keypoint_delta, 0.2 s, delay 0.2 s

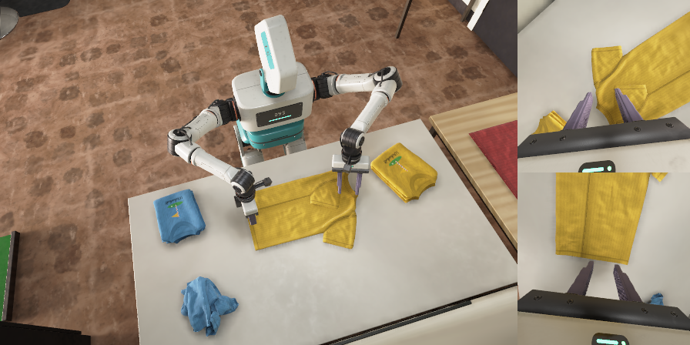R -114 1212 484, 2 100 -7, 27 -7 -96, 48. L 269 1186 569, 6 95 -30, -98 11 17, 54. Base. Camera 1344, -6 87 49, 100 7 0

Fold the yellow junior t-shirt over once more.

R516499446497498510499501501 L500497436499495478511502513 B500500500
